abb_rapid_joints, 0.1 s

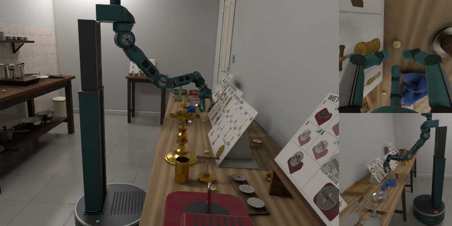R joints -19 37 65 -32 -72 -127, 630 130 92, 8 2 -100, -85 52 -6, 32, tips 0 -23 153, 22 13 152, -21 12 153. Torso joints 714. Base. Camera 194 -1569 535, 10 96 -26, 99 -10 4
MoveAbsJ [-18.9,37.0,65.0,-31.5,-71.5,-126.7], vmax, fine, tool0;
g_MoveTo 31.9;
Set_thumb [0.0,-23.4,152.6];
Set_index [21.7,12.6,152.1];
Set_middle [-20.9,12.1,152.6];
Set_torso [714.0];
Set_base [0.0,0.0,0.0];

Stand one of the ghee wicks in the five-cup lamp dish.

MoveAbsJ [-18.7,37.1,57.1,-33.2,-64.8,-122.3], vmax, fine, tool0;
g_MoveTo 26.3;
Set_thumb [0.0,-21.1,152.5];
Set_index [18.7,10.5,152.1];
Set_middle [-17.9,10.1,152.6];
Set_base [-0.2,0.0,0.0];
